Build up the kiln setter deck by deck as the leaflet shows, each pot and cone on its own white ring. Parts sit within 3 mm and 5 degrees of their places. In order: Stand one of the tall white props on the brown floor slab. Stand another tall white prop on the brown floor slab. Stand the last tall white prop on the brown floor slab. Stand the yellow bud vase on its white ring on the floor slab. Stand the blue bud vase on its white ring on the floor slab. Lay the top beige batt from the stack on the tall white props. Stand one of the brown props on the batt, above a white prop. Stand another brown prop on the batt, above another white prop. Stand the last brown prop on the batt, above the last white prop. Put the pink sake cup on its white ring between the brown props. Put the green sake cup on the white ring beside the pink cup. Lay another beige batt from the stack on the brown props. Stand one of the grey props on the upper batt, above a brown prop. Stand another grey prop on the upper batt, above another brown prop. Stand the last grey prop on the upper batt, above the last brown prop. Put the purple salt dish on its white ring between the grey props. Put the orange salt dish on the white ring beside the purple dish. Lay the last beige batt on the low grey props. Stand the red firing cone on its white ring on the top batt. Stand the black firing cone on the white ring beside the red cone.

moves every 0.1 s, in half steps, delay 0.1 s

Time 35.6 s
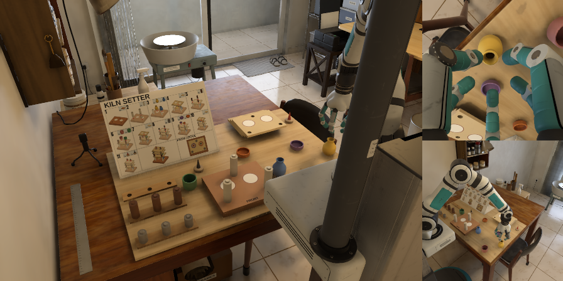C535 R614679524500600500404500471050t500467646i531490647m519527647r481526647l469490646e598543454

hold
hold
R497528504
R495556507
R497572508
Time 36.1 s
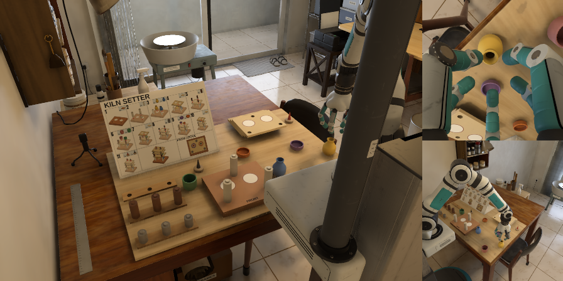C535 R613683525500600500404500471050t500467646i531490647m519527647r481526647l469490646e599547458

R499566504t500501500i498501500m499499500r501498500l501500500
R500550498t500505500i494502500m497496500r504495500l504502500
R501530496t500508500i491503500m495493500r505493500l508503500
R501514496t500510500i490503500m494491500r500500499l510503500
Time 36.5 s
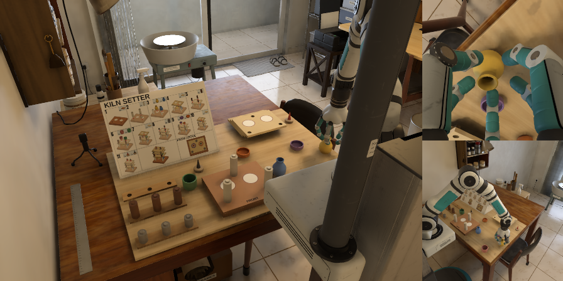C535 R613695526500600500404499471044t500470647i528491647m518525647r483524647l471490646e600553465

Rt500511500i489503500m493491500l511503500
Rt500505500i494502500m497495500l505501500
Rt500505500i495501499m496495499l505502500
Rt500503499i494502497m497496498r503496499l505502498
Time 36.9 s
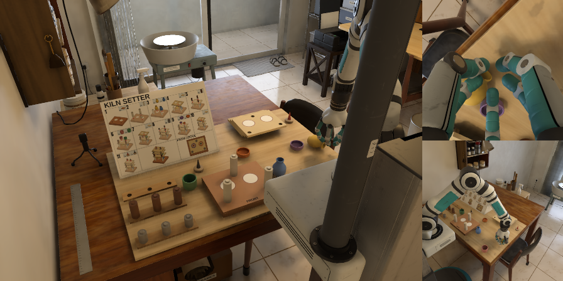C535 R613696526500600500404500471030t500481647i518494647m512516647r482525646l480493647e600553465

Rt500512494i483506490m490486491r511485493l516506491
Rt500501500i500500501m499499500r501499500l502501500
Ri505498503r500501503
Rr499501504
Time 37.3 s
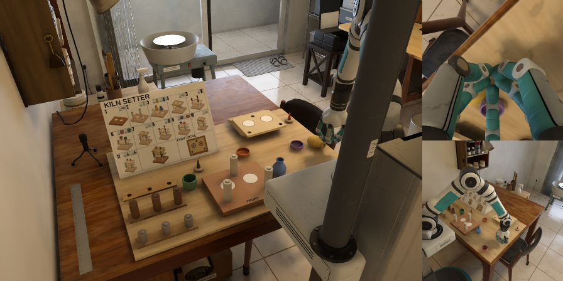C535 R613696526500600500404500471017t500486645i511496644m507511644r487518644l488497644e600553465

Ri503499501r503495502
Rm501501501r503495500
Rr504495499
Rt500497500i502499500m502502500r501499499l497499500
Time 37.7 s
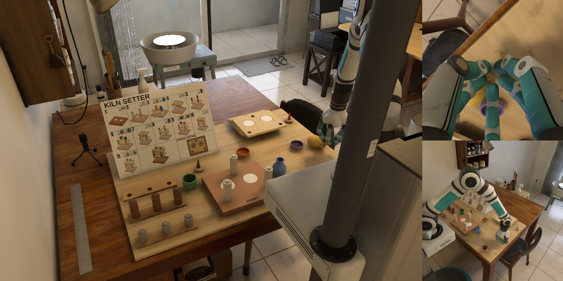C535 R613696526500600500404500471019t500484646i516495647m509513646r488516647l485495646e600553465

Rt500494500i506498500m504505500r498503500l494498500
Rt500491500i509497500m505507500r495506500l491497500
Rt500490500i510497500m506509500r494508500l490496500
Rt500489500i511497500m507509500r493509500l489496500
